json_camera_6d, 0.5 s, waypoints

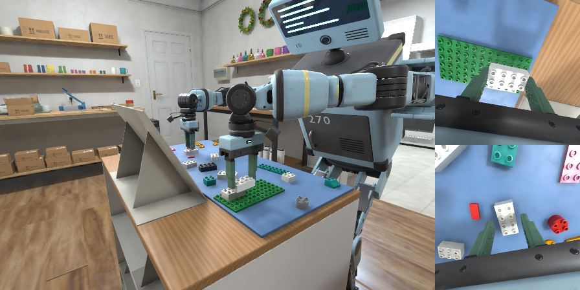R -131 2 1047, 2 97 25, -50 -21 84, 45. L 64 91 573, 3 97 24, -80 17 -58, 62. Base. Camera 304, -2 -97 -24
{"right": {"position": [-0.131, 0.002, 1.047], "rotation": [-0.864, 0.144, -0.481, -0.502, -0.209, 0.839], "gripper": 0.045}, "left": {"position": [0.064, 0.091, 0.573], "rotation": [0.599, 0.175, -0.781, -0.800, 0.167, -0.576], "gripper": 0.062}, "base": [0.000, 0.000, 0.000]}

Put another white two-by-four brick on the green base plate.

{"right": {"position": [-0.131, 0.001, 1.047], "rotation": [-0.864, 0.144, -0.482, -0.502, -0.208, 0.839], "gripper": 0.045}, "left": {"position": [0.064, 0.099, 0.577], "rotation": [0.592, 0.187, -0.784, -0.806, 0.161, -0.570], "gripper": 0.053}, "base": [0.000, 0.000, 0.000]}
